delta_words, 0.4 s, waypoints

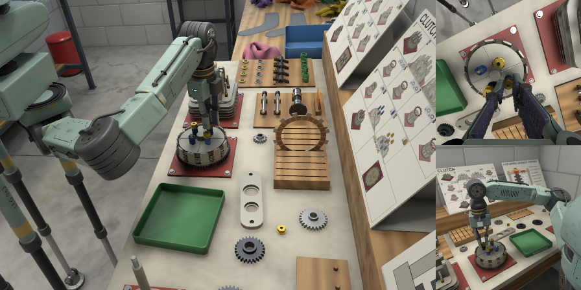R -77 577 860, 0 100 0, 52 0 86, 16. Base. Camera 691, -6 61 79, 100 9 0

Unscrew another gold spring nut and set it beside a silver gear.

R up 1 ccw 54 close 16
